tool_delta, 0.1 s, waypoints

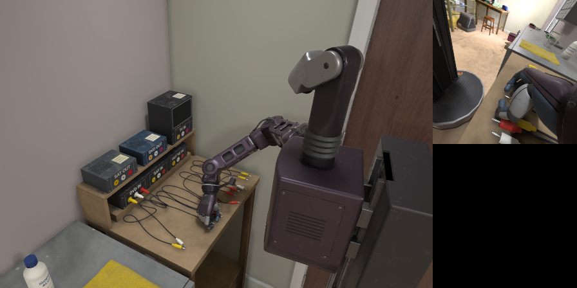R 18 820 804, 30 94 -17, -50 0 -87, 10, tips 14 24 91, 15 56 92, 6 36 62, -8 33 56, -18 33 50. Base. Camera 1619, 1 51 86, 100 -3 0

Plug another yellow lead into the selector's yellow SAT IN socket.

R473502488500500498501t500499500i500500500m500500500r500500500l499501498 B500500500
